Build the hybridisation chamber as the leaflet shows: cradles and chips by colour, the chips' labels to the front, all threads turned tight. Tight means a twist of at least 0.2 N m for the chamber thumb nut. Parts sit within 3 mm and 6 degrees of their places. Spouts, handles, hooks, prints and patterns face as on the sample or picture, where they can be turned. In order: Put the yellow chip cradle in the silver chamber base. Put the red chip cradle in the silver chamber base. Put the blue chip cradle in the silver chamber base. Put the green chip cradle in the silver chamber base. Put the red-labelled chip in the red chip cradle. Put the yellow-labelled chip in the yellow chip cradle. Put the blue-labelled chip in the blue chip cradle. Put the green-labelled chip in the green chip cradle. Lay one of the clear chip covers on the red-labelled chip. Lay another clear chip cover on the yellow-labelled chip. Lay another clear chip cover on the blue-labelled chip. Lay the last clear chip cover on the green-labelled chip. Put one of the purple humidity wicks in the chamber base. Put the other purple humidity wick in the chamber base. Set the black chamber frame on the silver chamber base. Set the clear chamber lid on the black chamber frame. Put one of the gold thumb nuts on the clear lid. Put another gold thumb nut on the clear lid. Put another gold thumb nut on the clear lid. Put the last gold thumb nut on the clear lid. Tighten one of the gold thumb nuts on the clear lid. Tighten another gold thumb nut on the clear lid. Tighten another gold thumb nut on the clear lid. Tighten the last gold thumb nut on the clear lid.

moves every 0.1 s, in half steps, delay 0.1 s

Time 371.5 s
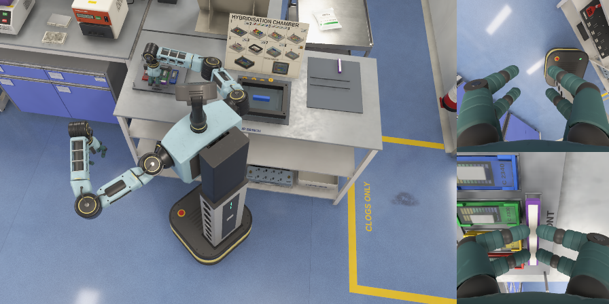C561 R413899578500600500487500401006t519489609i519511609m481511610r481489609e487850558 L360871449500600500575500566038t519527631i519473631m481473631r481527631e377836377

R501516498502500507500
R501524498501500508500
R503524500
R506518499
R508512499
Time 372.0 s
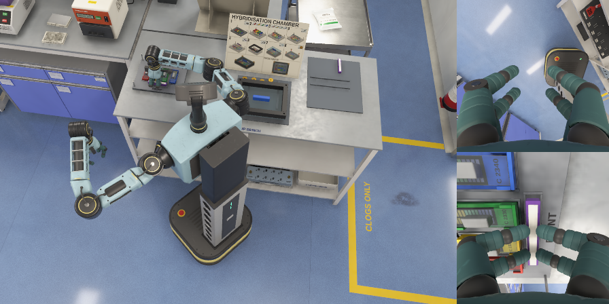C561 R413903578496600501487500401006t519489609i519511609m481511610r481489609e490852559 L360871449500600500575500566038t519527631i519473631m481473631r481527631e377836377

R506506499500500500500
R503504500500500497500
R501504498499500494500
R501504498499500494500
R501502498499500494500
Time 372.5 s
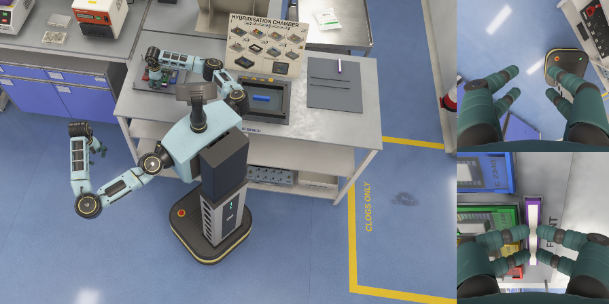C561 R414905578498600500487500401006t519489609i519511609m481511610r481489609e489853558 L360871449500600500575500566038t519527631i519473631m481473631r481527631e377836377

hold
R503500500
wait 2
Rt500501499i500498498m500498498r500502498
Rt500500501i500500501m500499500r500499500
Rt500498500i500502500m500502500r500498500
Rt500497500i500503500m500503500r500497500
hold
Rt500498500
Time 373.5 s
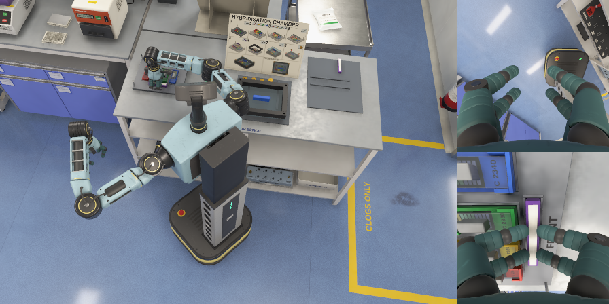C561 R414905578500600500487500401009t519488609i519513609m481512609r481488609e488852558 L360871449500600500575500566038t519527631i519473631m481473631r481527631e377836377

hold
R503498500
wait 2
R503482500r500499500
R503464500
R503434500
R503412500
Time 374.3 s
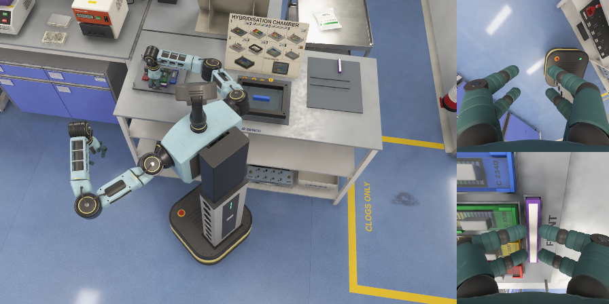C561 R413903578500600500487500401012t519486610i519514609m481514609r481486609e488851558 L360871449500600500575500566038t519527631i519473631m481473631r481527631e377836377

R503400500
R503402500
R503432500
hold
R503492500
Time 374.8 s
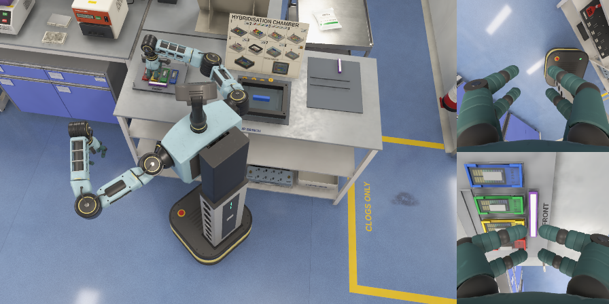C561 R413884578500600500487500401012t519486610i519514609m481514609r481485609e487843559 L360871449500600500575500566038t519527631i519473631m481473631r481527631e377836377

hold
hold
B498499500
B493495501
B487489502
